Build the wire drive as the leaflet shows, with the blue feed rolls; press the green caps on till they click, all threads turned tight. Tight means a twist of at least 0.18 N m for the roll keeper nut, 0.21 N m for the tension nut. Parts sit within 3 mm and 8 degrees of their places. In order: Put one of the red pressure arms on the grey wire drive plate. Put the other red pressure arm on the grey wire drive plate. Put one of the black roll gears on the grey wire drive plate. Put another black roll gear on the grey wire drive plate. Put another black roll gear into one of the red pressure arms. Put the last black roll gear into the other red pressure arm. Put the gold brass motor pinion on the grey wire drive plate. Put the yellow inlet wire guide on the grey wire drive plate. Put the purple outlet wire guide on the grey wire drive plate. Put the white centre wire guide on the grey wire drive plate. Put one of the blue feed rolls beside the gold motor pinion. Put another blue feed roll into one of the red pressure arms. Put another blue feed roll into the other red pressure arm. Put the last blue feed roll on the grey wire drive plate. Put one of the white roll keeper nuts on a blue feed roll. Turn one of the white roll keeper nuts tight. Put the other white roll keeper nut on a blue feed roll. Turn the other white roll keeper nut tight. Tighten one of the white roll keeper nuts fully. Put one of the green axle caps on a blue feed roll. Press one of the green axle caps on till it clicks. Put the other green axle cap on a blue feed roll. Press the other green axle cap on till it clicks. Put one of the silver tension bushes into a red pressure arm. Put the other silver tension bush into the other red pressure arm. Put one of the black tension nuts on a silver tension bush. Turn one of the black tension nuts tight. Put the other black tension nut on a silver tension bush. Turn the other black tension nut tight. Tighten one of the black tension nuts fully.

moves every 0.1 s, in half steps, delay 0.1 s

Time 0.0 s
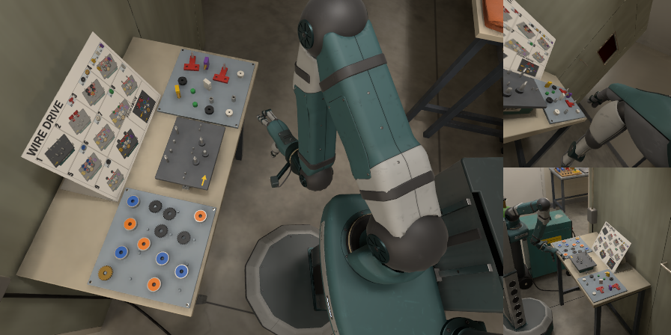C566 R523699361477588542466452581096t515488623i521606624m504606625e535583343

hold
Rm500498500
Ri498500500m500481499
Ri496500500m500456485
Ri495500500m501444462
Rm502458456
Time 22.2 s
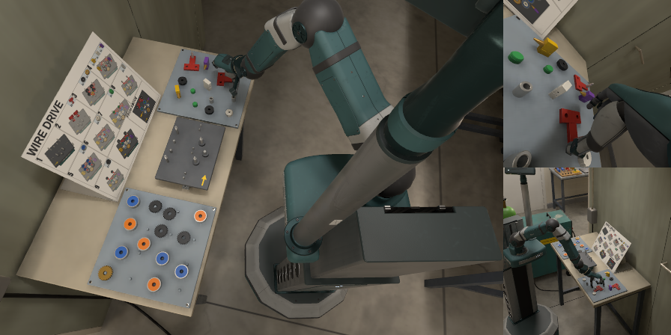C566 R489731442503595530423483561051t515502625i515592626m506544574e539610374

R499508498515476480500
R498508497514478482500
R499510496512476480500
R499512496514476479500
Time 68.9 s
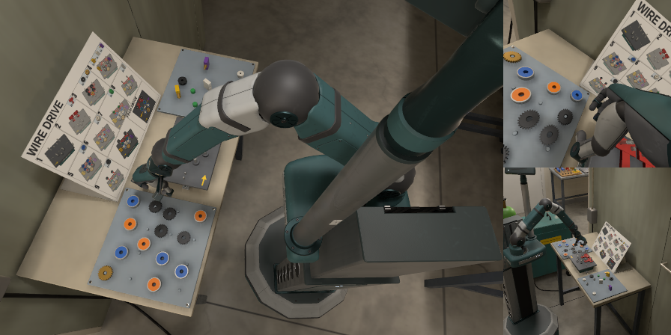C566 R442720323516597483407520530030t516516607i516578607m506544574e519596321

R497518487516470510500
R497518490517470512500
R498520491517470512500
R500520490517472512500
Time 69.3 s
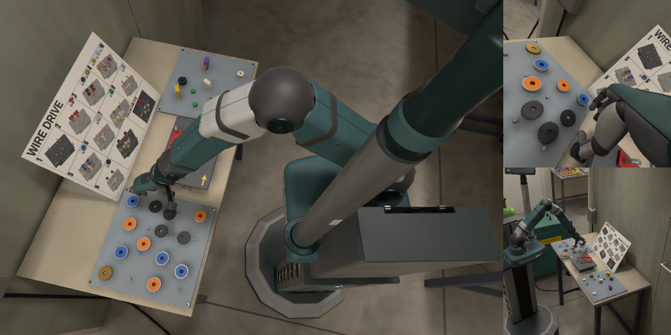C566 R441724321509600498401509509030t516516607i516578607m506544574e517597319

R499522493517472512500
R500520497517474512500
R502512499511484507500
hold
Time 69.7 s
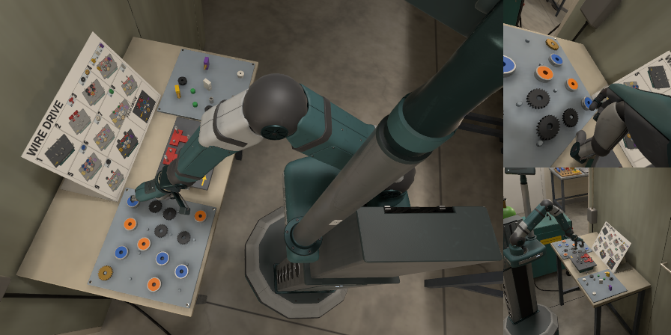C566 R441728320499599513401501488030t516516607i516578607m506544574e515600318

hold
R500500500500500500500
R499504498
R492518493503496500500
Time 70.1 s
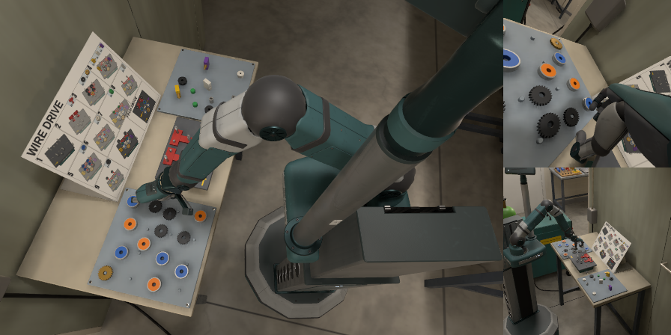C566 R441729320498599515401500486030t516516607i516578607m506544574e515600318

R486534488506490501500
R486542488506490501500
R488540492504492502500
R495530494504494502500
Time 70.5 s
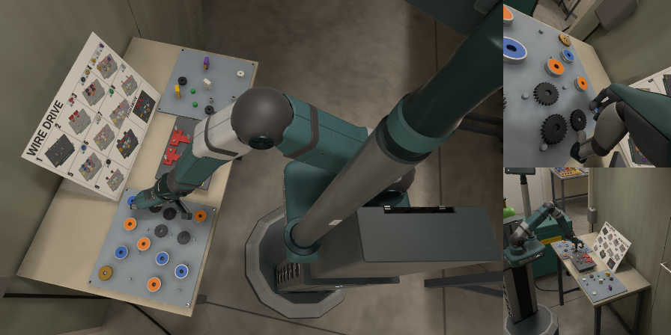C566 R438736318497598518402501480030t516516607i516578607m506544574e511606317

R498522497
R500512500
hold
hold
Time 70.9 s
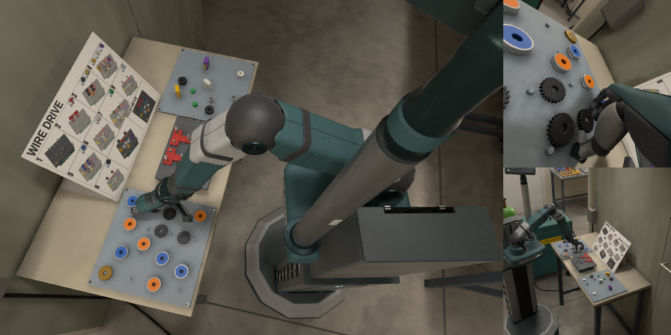C566 R437741318496598519402500478030t516516607i516578607m506544574e508610317

Rt500503499i500495500
Rt500504499
Rt500505499
Rt501505500i501495501
hold
